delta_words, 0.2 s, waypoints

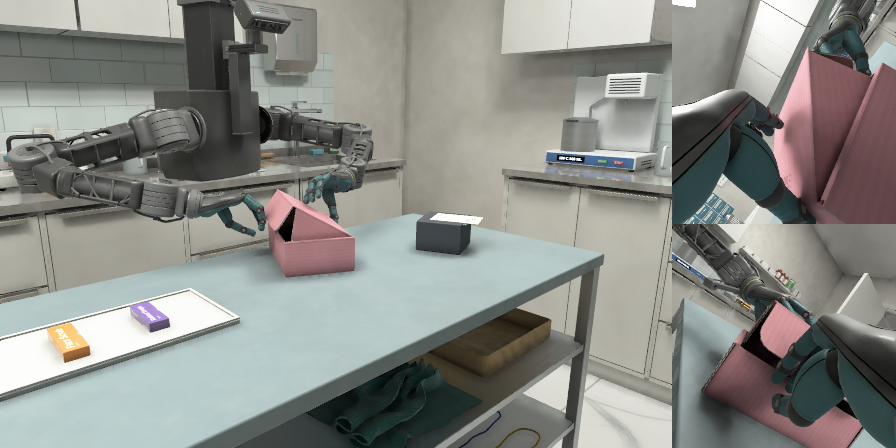R -187 284 1137, 63 76 15, 74 -65 18, 9, tips 13 32 122, 22 57 126, 3 55 125, -12 57 121. L -33 256 1171, -4 66 -75, 53 65 55, 96, tips 15 10 124, 21 -106 124, 4 -106 125, -13 -107 121. Base. Camera 356, 0 24 97, 100 1 0

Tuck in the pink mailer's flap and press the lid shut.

R right 17 up 13 away 5 tipnear 2 tipleft 7 open 15t500495501i499509500m500512500r500507500 L left 2 tipnear 1 tipleft 1t507497501i500500500m500501500r500500500 B500500500
